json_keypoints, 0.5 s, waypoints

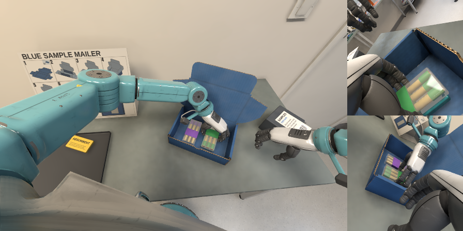R 405 -211 130, 0 0 -100, 43 90 0, 42, tips 15 18 124, 21 75 125, 4 75 126. L 458 -40 36, 0 0 -100, 9 100 0, 49, tips 15 -14 124, 21 -78 125, 4 -78 125. Base. Head 18 54. Camera 136 23 578, 56 18 -81, 31 -95 0
{"right": {"points": [405.3, -211.5, 250.5, 391.7, -239.1, 130.4, 418.4, -183.4, 130.5], "thumb": [15.5, 18.2, 124.0], "index": [21.3, 75.1, 125.3], "middle": [4.5, 74.9, 125.5]}, "left": {"points": [458.6, -39.9, 155.9, 461.6, -5.9, 35.8, 455.3, -74.4, 35.9], "thumb": [14.9, -14.2, 124.3], "index": [20.7, -77.6, 125.0], "middle": [3.8, -78.3, 125.0]}, "base": [0.0, 0.0, 0.000], "head": [0.315, 0.944]}

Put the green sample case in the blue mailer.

{"right": {"points": [405.2, -211.7, 250.2, 391.6, -239.2, 130.2, 418.3, -183.5, 130.2], "thumb": [15.3, 17.8, 124.3], "index": [21.4, 74.7, 125.2]}, "left": {"points": [458.6, -39.7, 156.1, 462.0, -2.4, 36.1, 455.1, -77.4, 36.2], "thumb": [14.6, -11.4, 124.3], "index": [20.7, -81.3, 125.3], "middle": [3.8, -82.4, 125.4]}}
